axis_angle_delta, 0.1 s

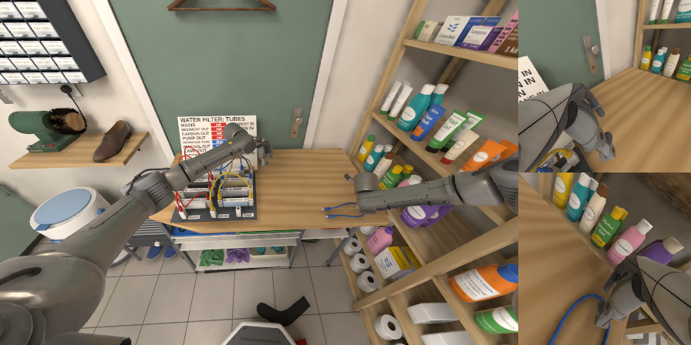R 642 -453 867, -1 -1 -100, 37 -93 1, 11, tips 16 31 122, 18 70 124, 6 47 79, -11 44 71. L 775 -6 1009, -16 -43 -89, -95 32 2, 20, tips 16 -25 122, 17 -76 124, 7 -47 80, -10 -44 72. Base. Head 3 43. Camera 140 3 1534, 72 5 -69, 6 -100 0

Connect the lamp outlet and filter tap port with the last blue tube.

right position: 0.0 -0.1 -1.1; rotation: 0.38 -0.91 -0.17 0.4; thumb: 0.0 0.0 0.0; index: 0.0 0.0 0.0; middle: 0.0 0.0 0.0; ring: 0.0 0.0 -0.1
left position: 0.0 0.0 0.0; gripper: 2.0; thumb: 0.0 0.0 0.0; middle: 0.0 0.0 0.0; ring: -0.1 0.0 0.0
base: 0.0 0.0 0.0
